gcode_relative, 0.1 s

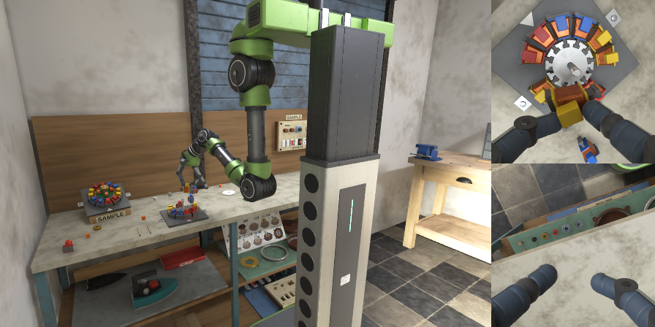R 267 -478 198, 0 0 -100, 24 97 0, 66, tips 0 -21 146, 12 104 128, -12 21 147. L 427 358 154, 7 18 -98, 73 66 17, 58, tips 0 16 146, 12 -104 128, -12 -14 143. Base. Camera -701 689 519, 85 -48 -23, -50 -87 -1

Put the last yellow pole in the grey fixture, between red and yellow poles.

T1 G91 G1 X0.0 Y0.0 Z0.0 A0.0 B0.0 C0.0 S65.8
T2 G91 G1 X-3.3 Y-1.9 Z-14.6 A0.0 B0.0 C-1.0 S43.6
